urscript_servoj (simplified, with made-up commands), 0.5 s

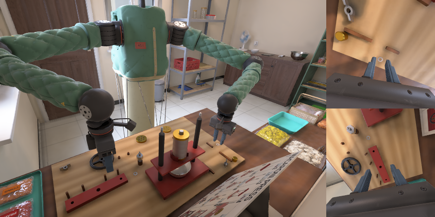R joints 84 54 -93 100 85 -82 -48, 794 -325 156, 0 0 -100, 100 9 0, 53. L joints 66 47 -85 107 71 -83 -5, 719 200 38, 0 0 -100, -91 -42 0, 26. Torso joints 730. Base. Camera 1212 -306 571, -81 33 -49, 36 93 3
right: servoj([1.4615, 0.9417, -1.6246, 1.7454, 1.4769, -1.4358, -0.8446])
right: rq_move(132)
left: servoj([1.1599, 0.8207, -1.4803, 1.8680, 1.2313, -1.4466, -0.0863])
left: rq_move(194)
set_torso([0.730])
set_base([0.000, 0.000, 0.0000])

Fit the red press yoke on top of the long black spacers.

right: servoj([1.3610, 0.9718, -1.6574, 1.6949, 1.4088, -1.3244, -1.0291])
right: rq_move(125)
left: servoj([1.1573, 0.8197, -1.4816, 1.8658, 1.2287, -1.4437, -0.0869])
set_torso([0.733])
set_base([0.000, 0.000, 0.0002])
